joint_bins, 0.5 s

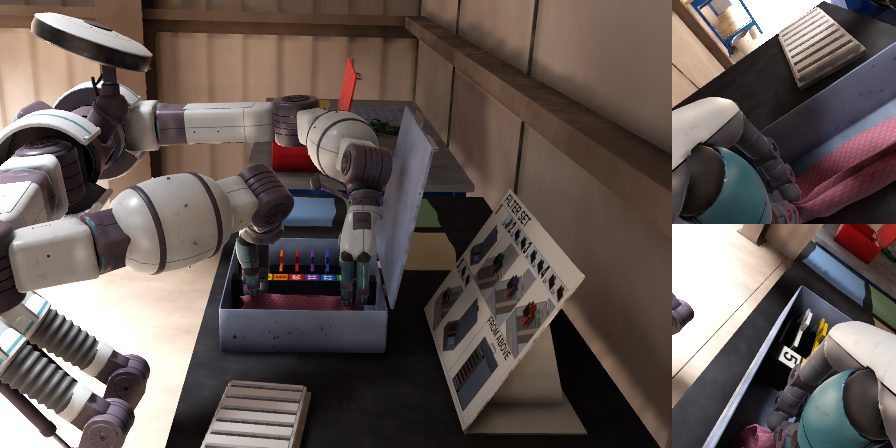R joints 132 88 -91 124 124 -74 -57, 499 -342 931, -1 -1 -100, -1 100 -1, 0, tips 20 57 150, 31 67 154, 6 68 153. L joints 129 1 -91 78 105 -55 -18, 687 -348 926, -1 0 -100, 2 100 0, 0, tips 22 -53 150, 32 -70 154, 6 -68 152. Torso joints 306. Base. Camera 593 -1654 1535, 4 94 -34, 100 -3 3

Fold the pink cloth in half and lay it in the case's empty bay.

125 126 127 130 125 133 130 0 128 128 128 128 128 128 128 128 128 128 132 124 133 129 132 128 0 128 128 128 128 128 128 128 128 128 128 128 128 128
